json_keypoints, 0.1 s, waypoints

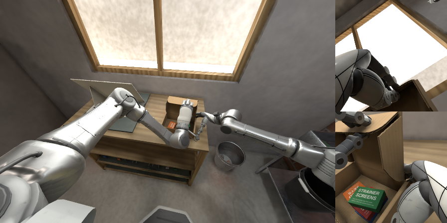R 638 -70 834, -26 66 -70, 96 27 -11, 104, tips 7 -24 127, 24 126 126, 6 126 127, -11 127 123. L 677 -24 964, 97 -6 -22, -22 1 -97, 0, tips 17 -44 134, 25 -59 137, 6 -60 136, -11 -59 133. Base. Head 10 43. Camera 137 14 1397, 72 13 -68, 18 -98 0
{"right": {"points": [669.6, -149.2, 918.2, 578.7, -86.1, 840.9, 697.1, -52.9, 827.7], "thumb": [7.1, -23.9, 126.6], "index": [24.0, 126.2, 126.2], "middle": [6.3, 126.0, 127.5], "ring": [-11.4, 126.8, 122.9]}, "left": {"points": [560.2, -15.9, 990.5, 674.7, -23.5, 954.0, 679.1, -23.7, 973.5], "thumb": [17.4, -43.8, 133.9], "index": [25.0, -59.5, 136.7], "middle": [6.3, -60.4, 135.5], "ring": [-10.9, -58.9, 133.0]}, "base": [0.0, 0.0, 0.000], "head": [0.177, 0.746]}

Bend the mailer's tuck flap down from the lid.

{"right": {"points": [668.9, -148.5, 917.8, 577.9, -86.2, 839.8, 696.2, -52.0, 827.4], "thumb": [7.2, -24.5, 126.2], "index": [25.0, 123.0, 128.6], "middle": [6.2, 126.1, 126.7], "ring": [-11.3, 126.8, 122.8]}, "left": {"points": [561.3, -16.6, 988.8, 674.8, -23.9, 949.2, 679.9, -24.3, 968.9], "thumb": [21.4, -67.7, 122.9], "index": [21.8, -41.6, 129.7], "middle": [5.9, -52.8, 132.2], "ring": [-10.8, -52.1, 129.9]}, "base": [-0.2, -0.4, 0.000], "head": [0.166, 0.755]}
